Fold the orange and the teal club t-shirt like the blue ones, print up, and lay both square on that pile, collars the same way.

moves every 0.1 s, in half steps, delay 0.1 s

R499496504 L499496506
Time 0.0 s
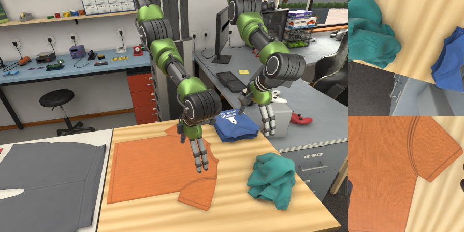C533 R507621376500600500538500408126t500425646i512574647m488574647e483534436 L565607398500600500462500592126t500575645i512426647m488426647e565523464

B499495500
B496484500
B493471500
L490496502 B492467500
B493473500
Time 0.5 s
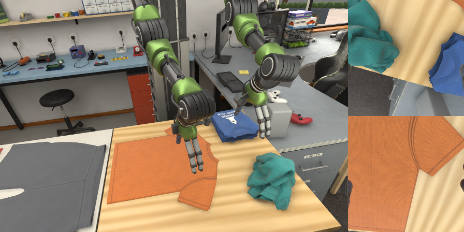C533 R501620376499600500539500408126t500425646i512574647m488574647e477534435 L559607397499600500461499592126t500575645i512426647m488426647e560524463

B497487498
B499497487
R520496506 B501502469
B500501451
B501500440
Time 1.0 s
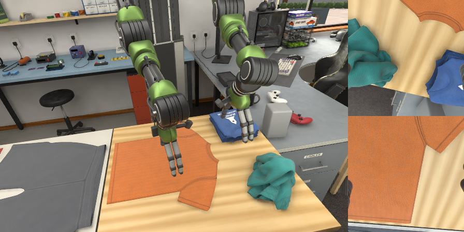C533 R487620374500600500533500406126t500425646i512574647m488574647e466534434 L546607392499600500467499594126t500575645i512426647m488426647e550523459

B500498438
L482494504 B500497445
B499497460
B500498479
hold
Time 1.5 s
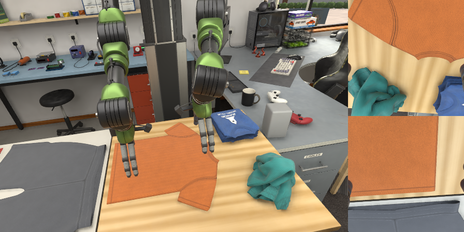C533 R454621377501600500515500401126t500425646i512574647m488574647e447534440 L515607384501600501485500599126t500575645i512426647m488426647e533523449

hold
hold
hold
hold
hold
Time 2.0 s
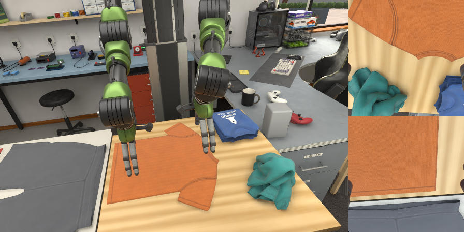C533 R456621377500600500515500401126t500425646i512574647m488574647e446534440 L517607384500600500485499599126t500575645i512426647m488426647e533523448

hold
hold
hold
hold
hold
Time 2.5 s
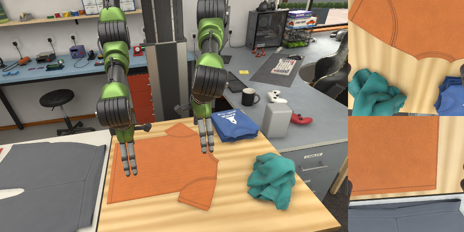C533 R455621377500600500515500401126t500425646i512574647m488574647e446534440 L516607384500600500485500599126t500575645i512426647m488426647e532523448

hold
R499498502500510500500t500502500i500498500m500498500 L499496504500512500500t500497500i500503500m500503500
R496498501500520500500t500511500i500489500m500489500 L499498504498522500500t500489500i500511500m500511500
R496496499500530500500t500512500i500488500m500488500 L501496504498534500500t500488500i500512500m500512500
R495496497500534500500t500511499i500489499m500489499 L501496504498538500500t500489500i500511500m500511500
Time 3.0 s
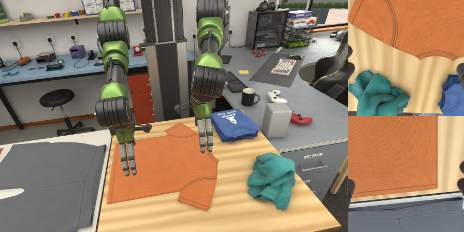C533 R455621377500600500509500400118t500432646i512567647m488567647e445534440 L516607384500600500492500600118t500568646i512433647m488433647e532523448

R495496497500534500500t500510499i500490499m500490499 L501496506500540500500t500489500i500511500m500511500
R493496497500536500500t500511500i500489500m500489500 L499496506500540500500t500489500i500511500m500511500
R493496497498536500500t500512500i500488500m500488500 L499496506500542498500t500489500i500511500m500511500
R495496497498538500500t500512500i500487500m500487500 L499494504500542498500t500489500i500511500m500511500
R495496497500538500500t500512500i500488500m500488500 L501494504500544498500t500489500i500511500m500511500
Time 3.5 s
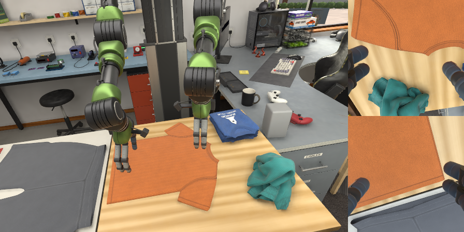C533 R454621375500600500484500401084t500449646i512550647m488550647e443533438 L516607384500600500520500598085t500552646i512450647m488450647e529521447

R493496497500540500500t500512500i500488500m500488500 L501494504500544500500t500489500i500511500m500511500
R493496497500540500500t500512500i500488500m500488500 L501494504500546500500t500489500i500512500m500512500
R495496497500542500500t500512500i500488500m500488500 L500494502500546500500t500489500i500512500m500512500
R495496497500542500500t500512500i500488500m500488500 L500494502500546500500t500488500i500512500m500512500
R493494497500542500500t500503500i500498500m500498500 L500496502500546500500t500488500i500512500m500512500
